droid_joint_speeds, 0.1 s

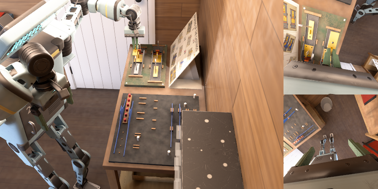R joints 139 33 -83 89 -57 115 -115, 396 -170 491, 0 0 -100, 0 -100 0, 110. L joints 89 115 -79 108 -80 85 -75, 220 614 186, 3 -8 -100, -92 -39 0, 5. Torso joints 495. Base. Camera 919 -540 1124, -36 61 -70, 88 47 -5

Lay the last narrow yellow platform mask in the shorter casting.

[0.00, 0.00, 0.00, 0.01, 0.01, 0.00, 0.01, 0.00, -0.04, 0.00, -0.13, -0.01, -0.03, -0.16, -0.04, 1.00, 0.000, 0.000, 0.000, 0.00]
